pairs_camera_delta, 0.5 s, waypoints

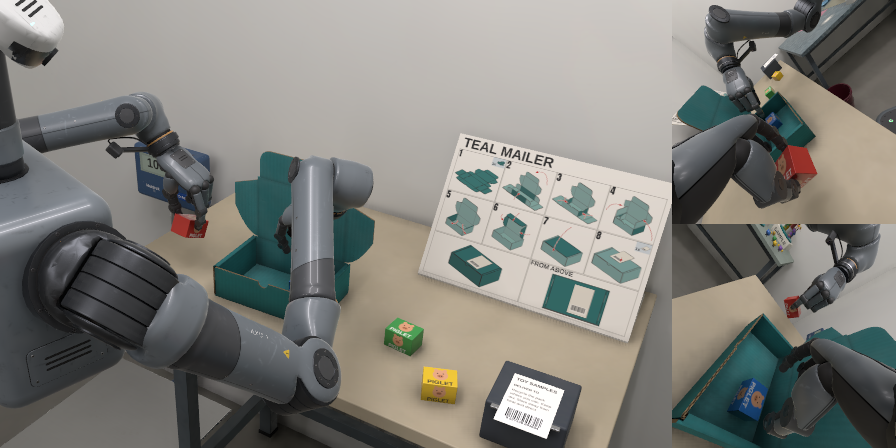R -57 50 1360, 10 72 68, -83 -32 46, 41, tips 17 7 123, 27 85 125, 6 44 74, -13 40 66. L -284 -13 1420, -1 85 53, -88 -26 40, 23, tips 17 -19 123, 26 -72 125, 6 -45 63, -14 -43 56. Base. Camera 801, 5 -88 -48

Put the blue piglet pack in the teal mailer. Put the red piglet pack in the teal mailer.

R: position x=+83 y=+13 z=-62 rotation rx=-6.4 ry=+1.4 rz=+5.1 grip=+6 thumb thumb_x=+0 thumb_y=-4 thumb_z=+0 index index_x=+0 index_y=+5 index_z=+0 middle middle_x=+0 middle_y=+1 middle_z=-1 ring ring_x=+0 ring_y=+0 ring_z=+0 | L: position x=+110 y=+24 z=-28 rotation rx=+14.2 ry=-1.5 rz=-10.1 grip=-15 thumb thumb_x=+1 thumb_y=-11 thumb_z=-1 index index_x=-1 index_y=+11 index_z=-2 middle middle_x=+0 middle_y=+0 middle_z=+0 ring ring_x=+0 ring_y=+0 ring_z=+0 | base forward=+0 left=+0 turn_left=+0.0
